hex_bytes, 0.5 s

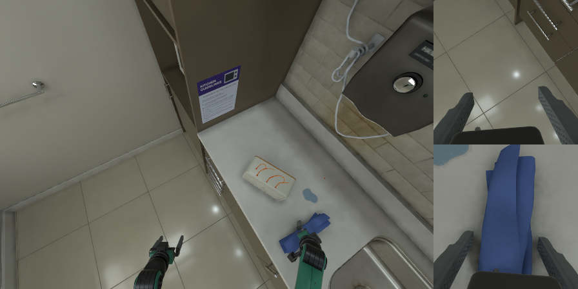R 403 826 -36, 42 87 25, 51 0 -86, 80. L -200 824 -62, -1 92 39, 100 0 2, 80. Base. Camera 840, 0 90 44, 100 0 0

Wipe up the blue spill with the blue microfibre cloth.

800800800800800800781800800800800800800000800800800
